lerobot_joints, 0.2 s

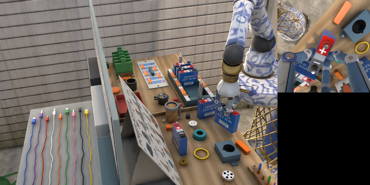R joints -25 29 26 99 -15 55 40, 391 332 116, 0 0 -100, 96 28 0, 18, tips 0 -29 147, 11 8 142, 0 8 145. Torso joints 532. Base. Camera 873 1210 838, -12 -83 -54, -98 18 -5
{"j1.pos": -25.0, "j2.pos": 28.7, "j3.pos": 26.2, "j4.pos": 99.2, "j5.pos": -14.8, "j6.pos": 55.3, "j7.pos": 40.4, "grip.pos": 13, "thumb_x.pos": 0.0, "thumb_y.pos": -29.2, "thumb_z.pos": 146.5, "index_x.pos": 10.5, "index_y.pos": 8.0, "index_z.pos": 141.7, "middle_x.pos": 0.2, "middle_y.pos": 8.4, "middle_z.pos": 144.6, "t1.pos": 532.0, "forward.pos": 0.0, "left.pos": 0.0, "turn_left.pos": 0.0}

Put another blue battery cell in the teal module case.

{"j1.pos": -21.6, "j2.pos": 19.6, "j3.pos": 28.2, "j4.pos": 103.0, "j5.pos": -10.4, "j6.pos": 59.9, "j7.pos": 37.2, "grip.pos": 2, "thumb_x.pos": 0.0, "thumb_y.pos": 0.8, "thumb_z.pos": 132.5, "index_x.pos": -9.5, "index_y.pos": -6.1, "index_z.pos": 126.7, "middle_x.pos": 21.3, "middle_y.pos": -15.7, "middle_z.pos": 121.4, "t1.pos": 532.3, "forward.pos": 0.0, "left.pos": 0.0, "turn_left.pos": 0.0}
